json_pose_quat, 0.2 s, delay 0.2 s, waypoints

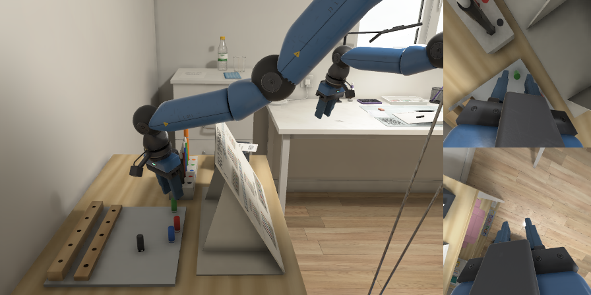R 657 80 980, 30 10 -95, 43 -90 5, 34. L 318 641 872, 17 -22 -96, -79 -61 0, 37. Base. Camera -605 642 1345, 93 -14 -35, -14 -99 1
{"right": {"position": [0.657, 0.080, 0.980], "rotation": [0.012, -0.961, -0.223, -0.160], "gripper": 0.034}, "left": {"position": [0.318, 0.641, 0.872], "rotation": [0.064, 0.888, -0.437, 0.127], "gripper": 0.037}, "base": [0.000, 0.000, 0.000]}

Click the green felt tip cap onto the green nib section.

{"right": {"position": [0.658, 0.081, 0.980]}, "left": {"position": [0.317, 0.639, 0.846], "rotation": [0.064, 0.889, -0.434, 0.128]}}
